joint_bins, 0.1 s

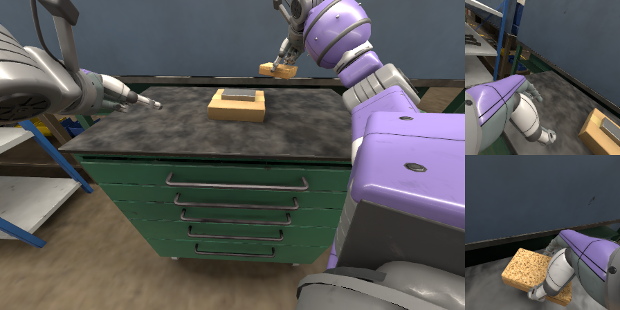R joints 110 86 -39 72 -133 90 -106, 437 -717 1102, 44 -3 -90, -6 -100 0, 46, tips 15 3 125, 15 84 125, 6 44 66, -10 42 58. L joints 135 13 -86 100 -127 53 -52, 530 -218 1094, 3 -82 -57, -100 -5 2, 44, tips 15 -6 124, 15 -87 125, 6 -44 74, -10 -40 66. Torso joints 333. Camera 164 -67 1223, 47 -61 -64, -79 -61 0

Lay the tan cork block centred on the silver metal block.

125 131 128 141 137 128 130 83 128 128 128 128 128 128 128 128 128 128 128 128 128 128 128 128 128 128 128 116 128 128 128 128 128 128 128 128 128 128 128 128 128
